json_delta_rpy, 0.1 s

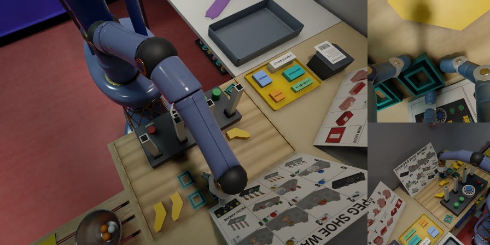R 658 115 24, 0 0 -100, 86 51 0, 50, tips 0 -36 146, 22 13 144, -31 21 146. Base. Camera 660 16 726, -37 14 -92, 48 88 -6

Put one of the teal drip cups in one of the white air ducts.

{"arm": {"position": {"x": 0.0, "y": 0.1, "z": 0.8}, "rotation": {"roll": 0.2, "pitch": 0.2, "yaw": -0.3}, "grip": 0.25, "middle": {"middle_x": -0.8, "middle_y": -1.3, "middle_z": 0.7}}}
